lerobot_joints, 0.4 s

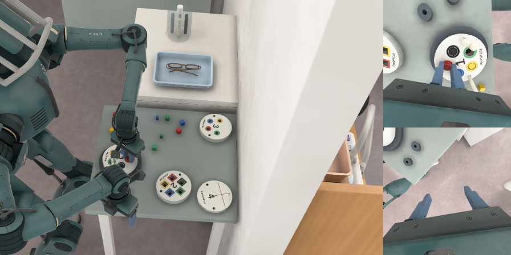R joints 124 58 -126 114 -76 78 -15, 412 -270 969, 1 1 -100, 91 -42 0, 80. L joints 91 15 -104 103 -92 77 -29, 383 -1 868, 1 0 -100, -88 47 -1, 17. Torso joints 368. Base. Camera 616 -941 2347, -2 60 -80, 99 12 7
{"right_j1.pos": 124.4, "right_j2.pos": 57.7, "right_j3.pos": -125.5, "right_j4.pos": 114.2, "right_j5.pos": -75.9, "right_j6.pos": 77.6, "right_j7.pos": -15.5, "right_grip.pos": 73, "left_j1.pos": 91.4, "left_j2.pos": 14.7, "left_j3.pos": -103.7, "left_j4.pos": 103.3, "left_j5.pos": -92.2, "left_j6.pos": 77.0, "left_j7.pos": -29.4, "left_grip.pos": 16, "t1.pos": 367.6, "forward.pos": 0.0, "left.pos": 0.0, "turn_left.pos": 0.0}

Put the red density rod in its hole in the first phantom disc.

{"right_j1.pos": 124.4, "right_j2.pos": 57.7, "right_j3.pos": -125.5, "right_j4.pos": 114.2, "right_j5.pos": -75.9, "right_j6.pos": 77.6, "right_j7.pos": -15.4, "right_grip.pos": 73, "left_j1.pos": 91.6, "left_j2.pos": 15.4, "left_j3.pos": -103.5, "left_j4.pos": 103.6, "left_j5.pos": -92.0, "left_j6.pos": 77.1, "left_j7.pos": -29.1, "left_grip.pos": 29, "t1.pos": 367.5, "forward.pos": -0.1, "left.pos": 0.0, "turn_left.pos": 0.0}
